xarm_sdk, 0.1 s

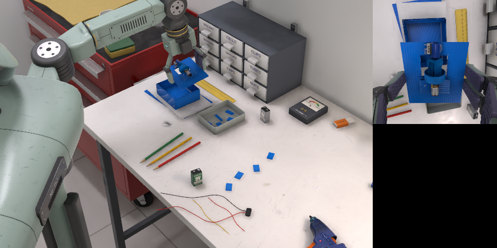R 839 -276 125, 11 -11 -99, 59 -79 16, 93. Camera -553 -476 1061, 77 11 -63, 12 -99 -4
arm.set_servo_cartesian([838.6, -275.7, 125.1, 171.1, -1.0, 37.0])
arm.set_gripper_position(659)

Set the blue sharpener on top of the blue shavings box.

arm.set_servo_cartesian([865.0, -249.4, 113.1, 177.2, 2.9, 40.1])
arm.set_gripper_position(598)
